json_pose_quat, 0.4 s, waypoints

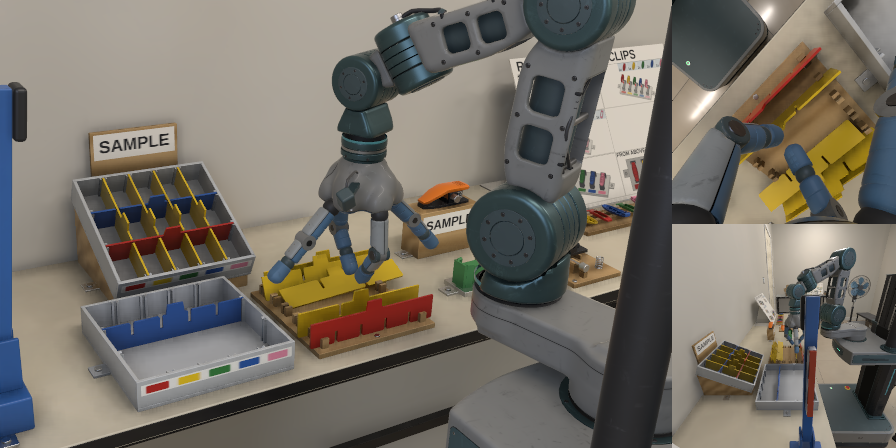R 434 131 93, 0 0 -100, 100 0 0, 9, tips 0 -14 157, 124 0 139, 0 14 157, -124 0 138. Camera -513 776 636, 78 -50 -39, -52 -85 5
{"arm": {"position": [0.434, 0.131, 0.093], "rotation": [0.001, -0.708, -0.706, 0.000], "gripper": 0.009, "thumb": [0.000, -0.014, 0.157], "index": [0.124, 0.000, 0.139], "middle": [0.000, 0.014, 0.157], "ring": [-0.124, 0.000, 0.138]}}

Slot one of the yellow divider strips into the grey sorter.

{"arm": {"position": [0.432, 0.123, 0.087], "rotation": [0.002, -0.709, -0.706, -0.003], "thumb": [0.000, -0.013, 0.157]}}
